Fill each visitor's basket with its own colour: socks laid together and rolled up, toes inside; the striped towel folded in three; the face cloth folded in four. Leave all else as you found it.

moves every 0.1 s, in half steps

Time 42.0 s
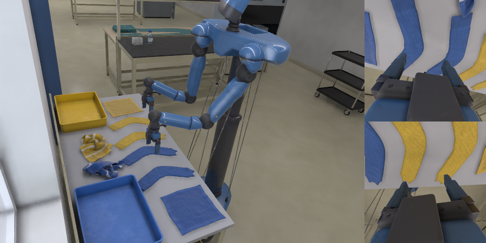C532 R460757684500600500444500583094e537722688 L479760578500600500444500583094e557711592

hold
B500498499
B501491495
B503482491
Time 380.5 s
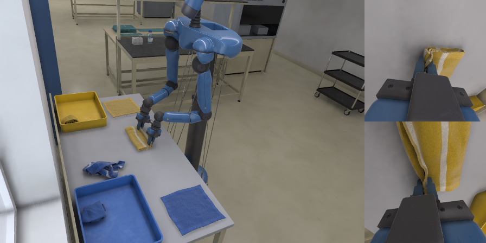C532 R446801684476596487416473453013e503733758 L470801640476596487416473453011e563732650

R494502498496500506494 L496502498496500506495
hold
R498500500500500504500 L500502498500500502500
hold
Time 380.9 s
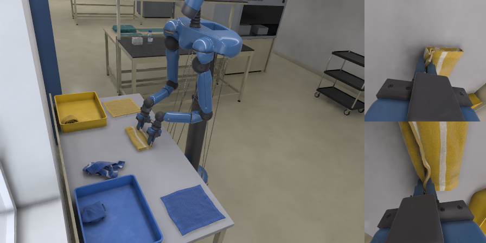C532 R445801684473595485417469453011e503733759 L470801640473595486417469454009e564732650

R498502500500500500496
hold
hold
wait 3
R498496500 L498498500
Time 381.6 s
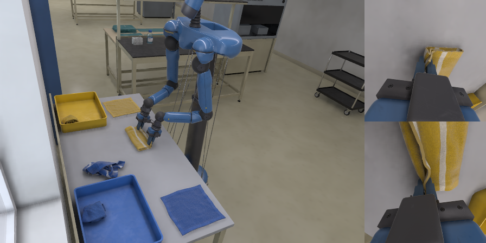C532 R445801684473595485417469453010e503733759 L470801640473595486417469454009e564732650

R498490500 L498492498
R496484498 L496484498
R494474498 L496474498
R492468497 L492466497
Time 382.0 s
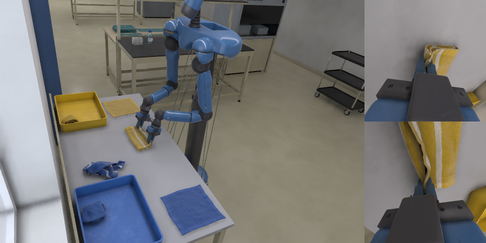C532 R444797684473595485417469453010e503733759 L469797640473595486417470454009e564732650

R490464497 L492464497
R488460495498502504500 L488460495498500502500
R486454493498502506500 L484456493496500506500
R480448495495502508500 L478450492495500508500
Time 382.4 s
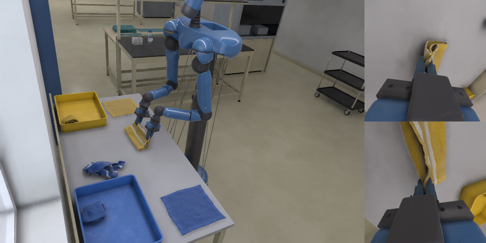C532 R441787682471594484417467455010e503733759 L466787638471594484418467454009e563732650

R475442492495502510500 L475444492495502510500
R471440492495500512500 L469438492493502512500
R467438492493500512500 L463436491493500512500
R462440493493502512500 L459438491495500510500
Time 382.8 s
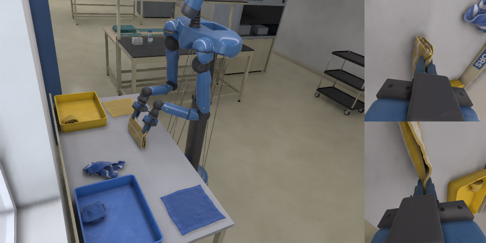C532 R435774681464591480420458457010e503734757 L459774636463591480420458457009e560733650

R460442493493502514500 L459442491495502510500
R458442495495502514500 L454444493493502512500
R454444495495504514500 L450444494493502514500
R450444496493504514500 L448446496493502514500
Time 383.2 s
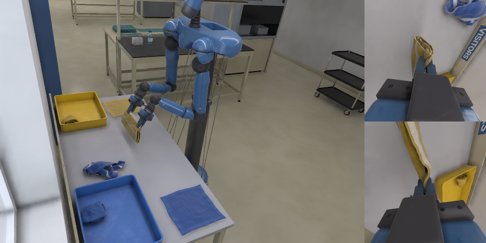C532 R425761680455586477423449460010e500734753 L448761635455586477424450460008e552734649

R446444500493502514500 L444446496493502514500
R442446502493502514500 L438446497493502514500
R442450502493502512500 L436448499493504514500
R450458500495502510500 L446458500495502510500
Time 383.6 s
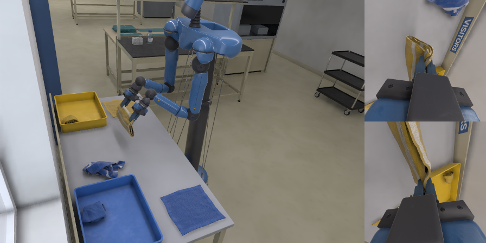C532 R414751680448581474427442464010e496735748 L437751634448581474427442464008e541735649

R464470501495502510500 L462470501495500508500
R482484501 L480484501
R496494500
hold
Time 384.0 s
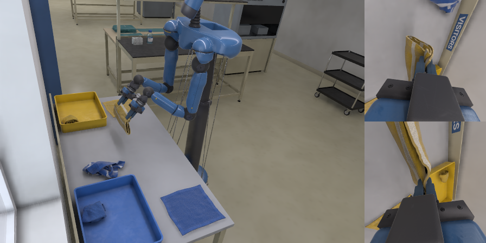C532 R409747680445579473429438465010e494735746 L431747634445579473429439465008e536734649

hold
hold
hold
hold
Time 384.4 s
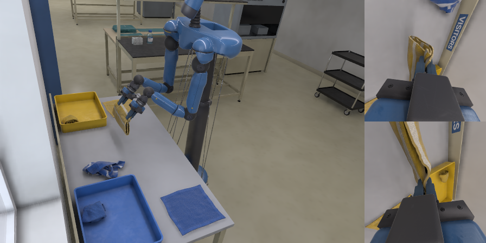C532 R409747680445579473429438465010e494735746 L431747634445579473429439465008e536734649

hold
hold
hold
hold
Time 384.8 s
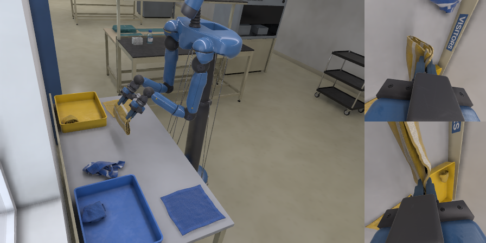C532 R409747680445579473429438465010e494735746 L431747634445579473429439465008e536734649

hold
hold
hold
hold
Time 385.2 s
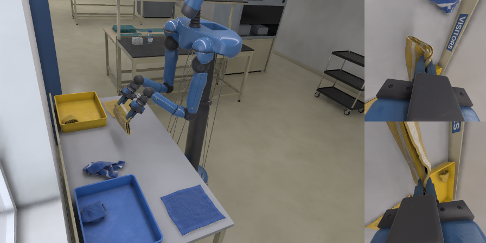C532 R409747680445579473429438465010e494735746 L431747634445579473429439465008e536734649

hold
hold
hold
hold
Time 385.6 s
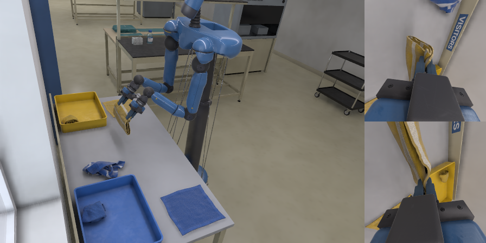C532 R409747680445579473429438465010e494735746 L431747634445579473429439465008e536734649

hold
hold
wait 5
B500495500
B500486500
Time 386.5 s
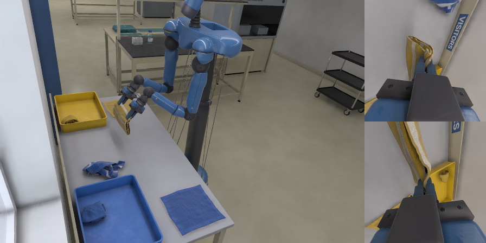C532 R409747680445579473429438465010e494735746 L431747635445579473429439465008e536734650

B500475500
B500466500
B500457500
B499451500
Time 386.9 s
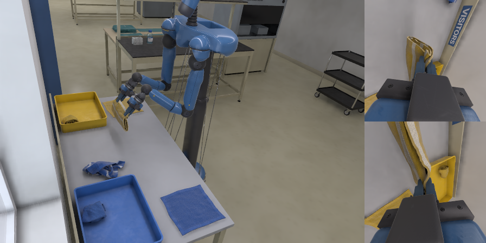C532 R403747692445579473429438465010e488735759 L425747647445579473429439465008e530734662

B499448500
B500448500
B500449500
B500453500
